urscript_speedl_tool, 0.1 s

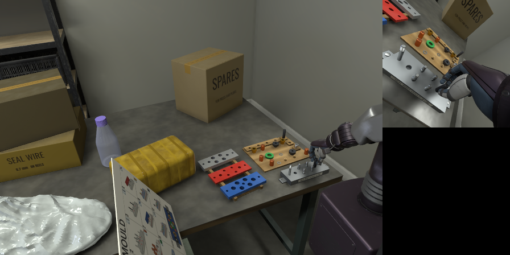R 435 685 830, 1 100 3, -34 -3 94, 11, tips 13 27 104, 20 50 105, 5 51 105, -9 36 47, -18 34 43. Base. Camera 741, -4 52 85, 100 7 0

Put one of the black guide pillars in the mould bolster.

speedl(in_tool([0.000, 0.000, 0.000, 0.00, 0.00, 0.00]), a=5)
rq_move(194)
set_thumb([0.000, 0.000, 0.000])
set_index([0.000, 0.000, 0.000])
set_middle([0.000, 0.000, 0.000])
set_ring([0.000, -0.005, 0.011])
set_little([0.000, 0.000, 0.000])
set_base([0.000, 0.000, 0.00])
